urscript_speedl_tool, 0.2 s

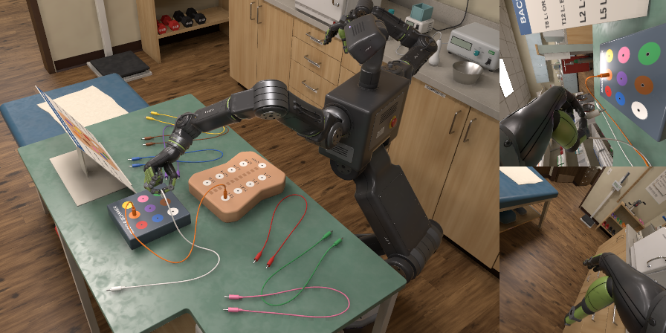R 388 910 1989, 0 100 -1, -65 1 76, 96, tips 15 -12 123, 21 106 124, 4 106 125, -13 107 122, -28 104 102. L -245 943 1047, 14 64 -76, 98 -1 17, 0, tips 17 -36 107, 19 -51 108, 7 -45 62, -10 -43 56, -22 -42 51. Base. Camera 1989, 1 62 78, 100 -1 0

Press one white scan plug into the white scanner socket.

speedl(in_tool([-0.003, 0.001, 0.001, 0.00, 0.00, 0.00]), a=5) # right
rq_move(0) # right
set_thumb([0.000, 0.000, 0.000]) # right
set_index([0.000, 0.000, 0.000]) # right
set_middle([0.000, 0.000, 0.000]) # right
set_ring([0.000, 0.000, 0.000]) # right
set_little([0.000, 0.000, 0.000]) # right
speedl(in_tool([0.122, 0.046, 0.005, 0.48, -0.41, 0.34]), a=5) # left
rq_move(255) # left
set_thumb([0.000, 0.000, 0.000]) # left
set_index([0.000, 0.000, 0.000]) # left
set_middle([0.000, 0.000, 0.000]) # left
set_ring([0.000, 0.000, 0.000]) # left
set_little([0.000, 0.000, 0.000]) # left
set_base([0.000, 0.000, 0.00])
